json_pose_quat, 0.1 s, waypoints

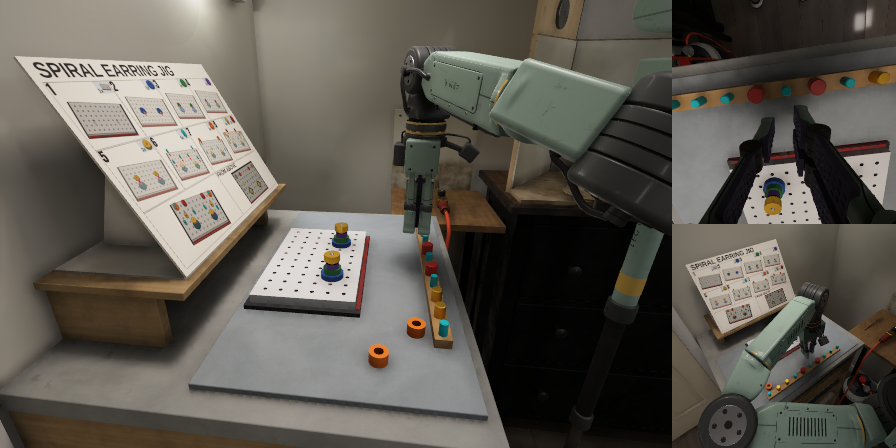R 548 -30 102, 1 0 -100, 13 99 0, 19. Base. Camera 601 588 345, 14 -91 -38, -99 -14 -1
{"arm": {"position": [0.548, -0.030, 0.102], "rotation": [0.003, 0.066, 0.998, 0.001], "gripper": 0.019}, "base": [0.000, 0.000, 0.000]}

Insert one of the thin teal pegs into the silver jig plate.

{"arm": {"position": [0.527, -0.025, 0.084], "rotation": [-0.003, 0.018, 1.000, -0.001]}}
